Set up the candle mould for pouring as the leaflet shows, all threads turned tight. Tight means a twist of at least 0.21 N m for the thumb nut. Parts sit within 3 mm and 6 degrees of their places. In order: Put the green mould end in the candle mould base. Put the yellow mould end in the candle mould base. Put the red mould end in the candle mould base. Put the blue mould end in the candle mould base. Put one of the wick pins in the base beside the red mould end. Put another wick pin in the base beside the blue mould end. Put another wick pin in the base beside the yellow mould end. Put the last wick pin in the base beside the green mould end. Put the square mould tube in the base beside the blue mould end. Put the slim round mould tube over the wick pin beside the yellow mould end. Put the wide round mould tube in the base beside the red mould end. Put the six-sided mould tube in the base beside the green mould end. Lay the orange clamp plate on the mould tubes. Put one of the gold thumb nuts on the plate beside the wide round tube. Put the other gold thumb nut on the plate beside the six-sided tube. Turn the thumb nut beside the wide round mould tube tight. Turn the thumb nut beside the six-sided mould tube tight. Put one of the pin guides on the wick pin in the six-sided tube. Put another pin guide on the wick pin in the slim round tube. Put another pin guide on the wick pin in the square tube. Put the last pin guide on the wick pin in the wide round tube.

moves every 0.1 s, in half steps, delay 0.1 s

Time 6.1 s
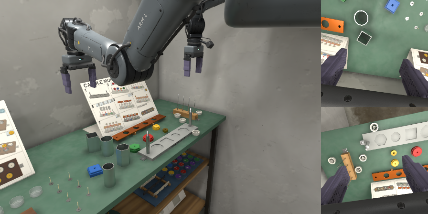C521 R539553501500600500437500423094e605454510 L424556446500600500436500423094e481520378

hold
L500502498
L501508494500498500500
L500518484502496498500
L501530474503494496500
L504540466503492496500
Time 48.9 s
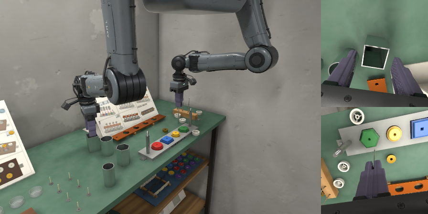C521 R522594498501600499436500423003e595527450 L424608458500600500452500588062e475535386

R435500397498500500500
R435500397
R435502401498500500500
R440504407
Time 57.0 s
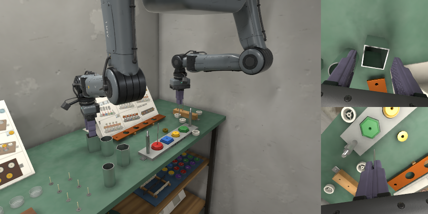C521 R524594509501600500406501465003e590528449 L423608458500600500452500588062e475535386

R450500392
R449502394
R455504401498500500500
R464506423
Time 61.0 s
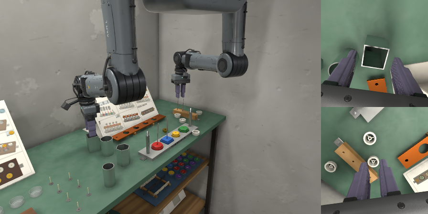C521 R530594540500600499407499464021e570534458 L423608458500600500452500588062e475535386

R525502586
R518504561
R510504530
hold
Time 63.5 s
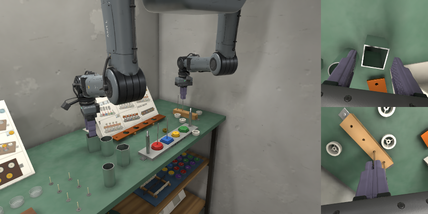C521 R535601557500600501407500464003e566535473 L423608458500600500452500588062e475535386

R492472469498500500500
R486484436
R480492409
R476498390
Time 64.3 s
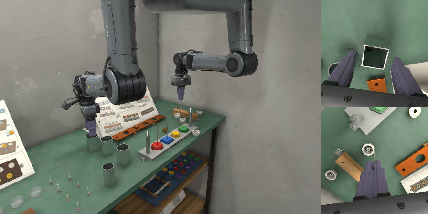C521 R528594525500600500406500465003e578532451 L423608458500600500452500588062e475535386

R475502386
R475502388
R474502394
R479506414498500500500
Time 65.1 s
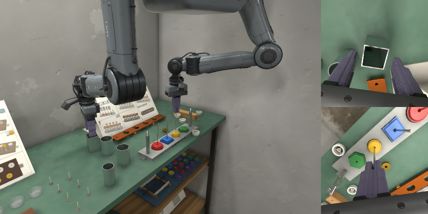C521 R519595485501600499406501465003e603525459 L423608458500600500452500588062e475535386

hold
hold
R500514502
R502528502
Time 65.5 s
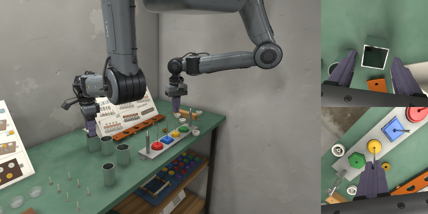C521 R519595486501600499406500465003e603525459 L423608458500600500452500588062e475535386

R500532500502500502500
R500528500
R500516502
hold
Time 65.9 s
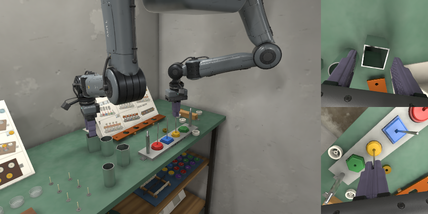C521 R519601486500600500406500465003e603526460 L423608458500600500452500588062e475535386

hold
hold
R500502500498500500513
hold
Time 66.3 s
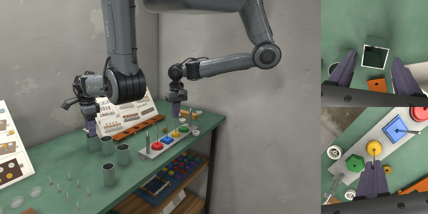C521 R519602486500600500406500465003e603526460 L423608458500600500452500588062e475535386

R500502498500500500500
hold
R500496500
R500476500
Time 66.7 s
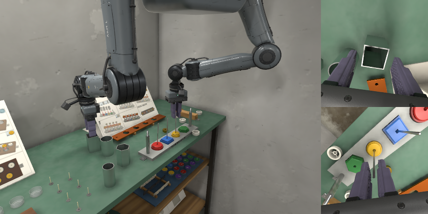C521 R519602486500600499406500465016e602526460 L423608458500600500452500588062e475535386

R500460502500500500504
R501464520
R504476545
R506486575
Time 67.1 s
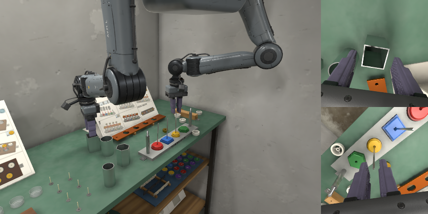C521 R519596488500600499406500465020e603525458 L423608458500600500452500588062e475535386

R510492604
R512496619
R514498623
R514500625
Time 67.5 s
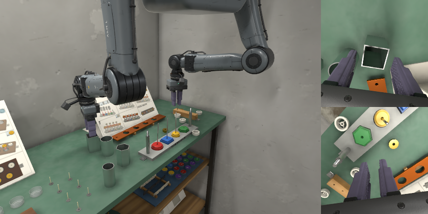C521 R521594508500600499406500465020e588529449 L423608458500600500452500588062e475535386

R512500625
R512498625
R511498627504500501500
R512500625
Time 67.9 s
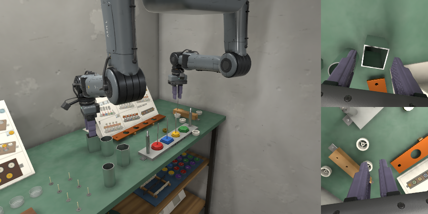C521 R524594535500600499407499464020e570534459 L423608458500600500452500588062e475535386

R513500617
R510502592
R508504564
R504504531
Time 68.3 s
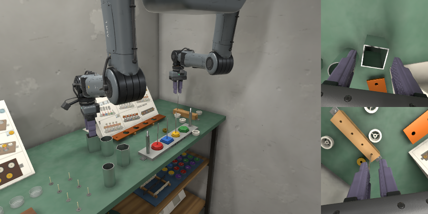C521 R527594560499600500407499465020e562535477 L423608459500600500452500588062e475535386

hold
R500500500
hold
R500504500 L500504500
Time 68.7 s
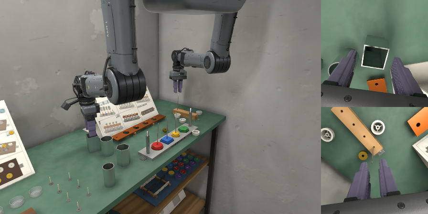C521 R527594564500600500406500465020e561535481 L423608458500600500452500588062e475535386

R500522498 L502524500
R503538496 L502542500
R503540496 L502544502
R500532498 L500536502
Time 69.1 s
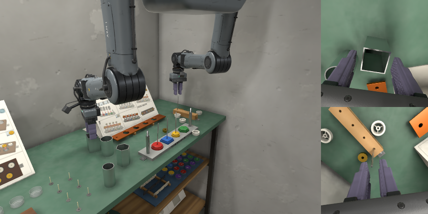C521 R528599564500600500406500465020e562535481 L424613458500600500452500588062e475535387

R500518500 L500522500
hold
hold
R500500500
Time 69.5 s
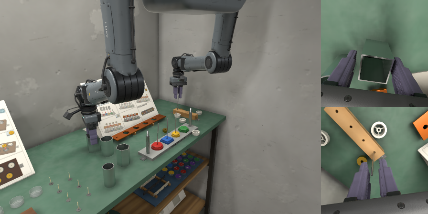C521 R528603564500600500406500465020e562535481 L424618458500600500452500588062e474535388

R500500500500500500480
hold
hold
hold
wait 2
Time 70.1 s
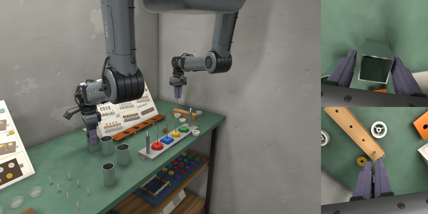C521 R528603564500600500406500465003e562535481 L424618458500600500452500588062e474535388

R500496500
R500478500
R501460496
R500460482
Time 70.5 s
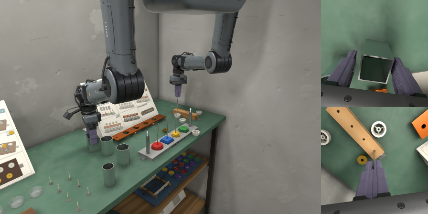C521 R528600564500600500406500465003e562535481 L424618458500600500452500588062e474535388

R501472462
R504486428
R505492400
R506498382498500498500
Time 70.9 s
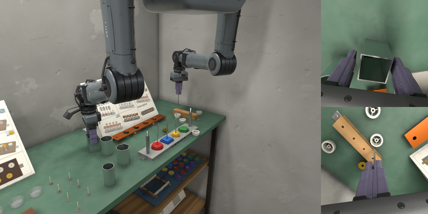C521 R528594552500600501406500465003e564535472 L424618459500600500452500588062e474535388

R506500378
R504500377 L502500502
R504500377
R506502378
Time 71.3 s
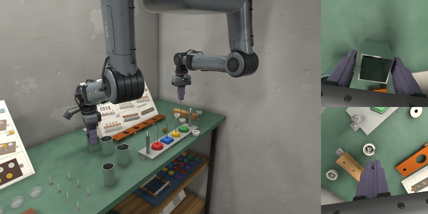C521 R529594525501600500406501465003e577532452 L424618458500600500452500588062e474535388

R505502386498500502500
R504504408
R502506436498500500500
R502506468
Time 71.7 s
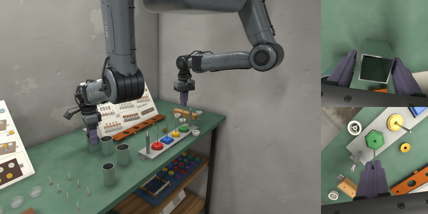C521 R530595502500600499406500465003e595525443 L424618458500600500452500588062e474535388

R499502492
hold
hold
R500514498 L500500500
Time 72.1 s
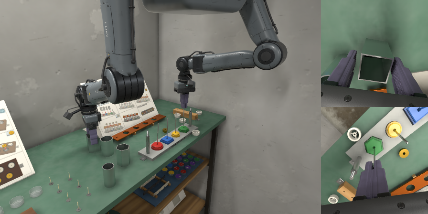C521 R530595500501600499406500465003e598523444 L424618459500600500452500588062e474535388

R501526494502500500500
R501530496
R502528500
R498518500
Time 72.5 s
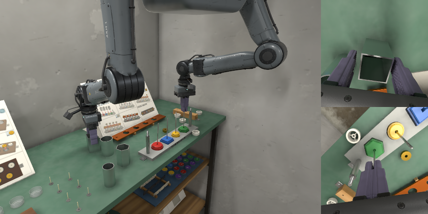C521 R530600499501600500407501465003e600523446 L424618459500600500452500588062e474535388

hold
hold
hold
R500500500502500502514 L500500500500500500478
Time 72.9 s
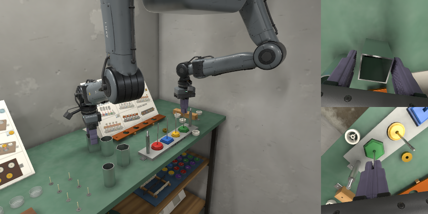C521 R530602499501600500406501465003e600524446 L424618459500600500452500588062e474535388

hold
hold
R498500502500500500500
hold
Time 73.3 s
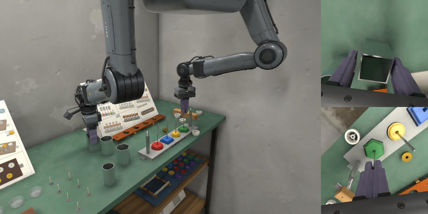C521 R530602499500600500406500465011e600523446 L424618459500600500452500588052e474535388

hold
R502496498 L500496498
R502472500 L502470498
R501450508500502500500 L508440501500498500494
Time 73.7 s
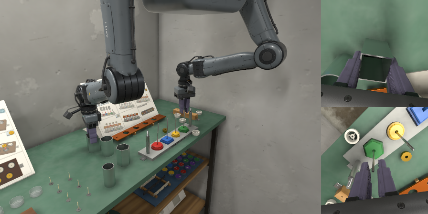C521 R530601499500600500406500465017e600524446 L424617458500600500452500588045e474535388

R507452539500508500500 L524410505500496500500
R516470575500516500500e425520470 L543394508500492500500
R523496604500528500500 L573406512500488500500
R526516621500536500500 L601430517500486498500
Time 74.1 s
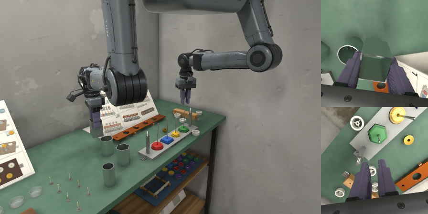C521 R533592510500600500404500473017e592525441 L431597460499600500448499586045e477535382

R530526625500538500500 L616454520498484498500
R528530623500538500500 L624472521498484498500
R521528600502530498500 L628482521500482500500
R515522573502518498500 L630484521500482500500
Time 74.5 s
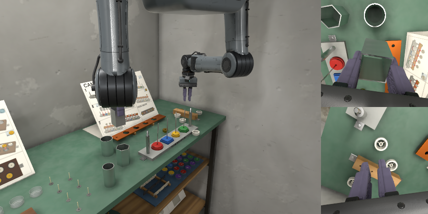C521 R539598536499600499400499501017e572533451 L457587464500600500438500579045e472534375

R511514538 L629484519500482498500
R502504512502502500500 L628482521500482498500e474504543
L628482521500484498500e480506556
L624484521500484498500
